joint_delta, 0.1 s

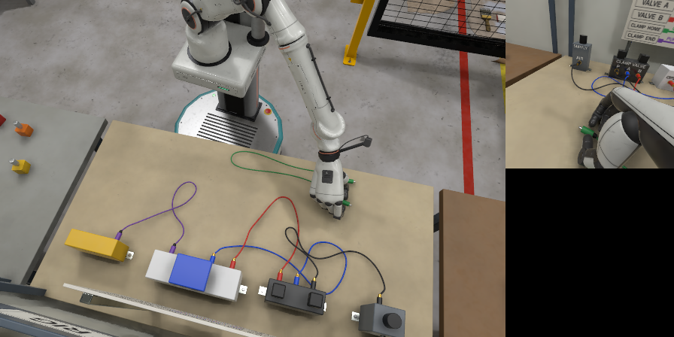R joints -63 45 94 -95 24 144, 449 649 818, -2 43 -90, 100 4 0, 7, tips 25 46 154, 25 87 156, 9 61 105, -14 57 94, -31 55 85. Torso joints 522. Base. Camera 892 495 1875, -40 -15 -90, -35 94 -1

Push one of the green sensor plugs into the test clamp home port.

R499502501492501508496t500502500i501496500m500500501r500500500l500500500 B500500500
